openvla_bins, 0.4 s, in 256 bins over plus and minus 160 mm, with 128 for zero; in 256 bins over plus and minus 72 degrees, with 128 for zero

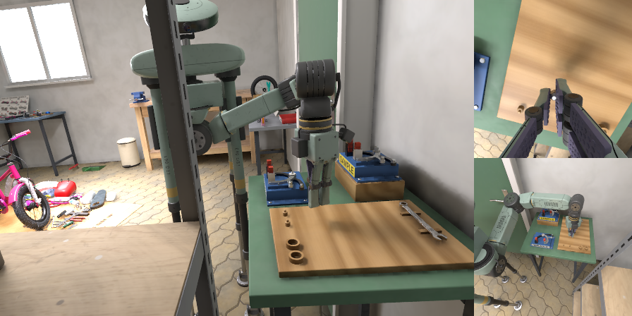R 171 84 606, 10 95 29, 28 26 -93, 6. Base. Camera 1177, -9 -95 -31

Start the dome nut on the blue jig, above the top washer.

121 97 190 125 90 116 0 128 128 128
